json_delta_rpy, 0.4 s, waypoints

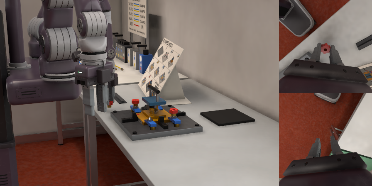R 109 -474 252, 0 -1 -100, 87 49 0, 34. L 340 291 46, 1 0 -100, 75 66 1, 31. Base. Camera -137 -1584 592, 31 92 -26, 95 -32 -1

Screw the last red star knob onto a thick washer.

{"right": {"position": {"x": -1.3, "y": -0.5, "z": -0.2}}, "left": {"position": {"x": 8.1, "y": -51.4, "z": 55.1}, "rotation": {"roll": -0.5, "pitch": 0.5, "yaw": 27.0}, "grip": 0.00}, "base": {"forward": -0.2, "left": 0.0, "turn_left": 0.0}}
